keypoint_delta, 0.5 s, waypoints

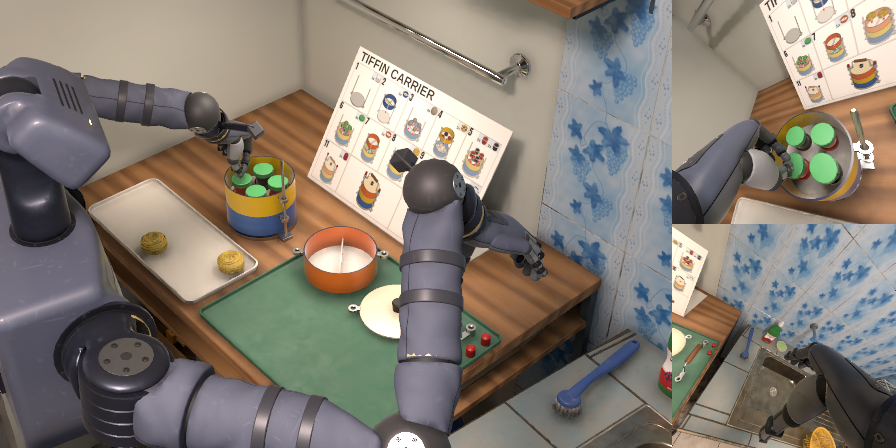R 193 939 1049, 0 100 0, 88 0 47, 96, tips 15 -12 123, 21 106 124, 4 106 125, -13 107 122, -28 104 102. L -201 1211 1674, 1 100 0, -37 1 -93, 0, tips 16 -41 122, 17 -54 123, 7 -44 71, -10 -40 63, -21 -39 57. Base. Camera 1332, -1 63 78, 100 1 0

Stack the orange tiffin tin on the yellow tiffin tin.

R500500500 L500480500499500496502500505t499508502i499494503m500500502r500500502l500500503 B500500500
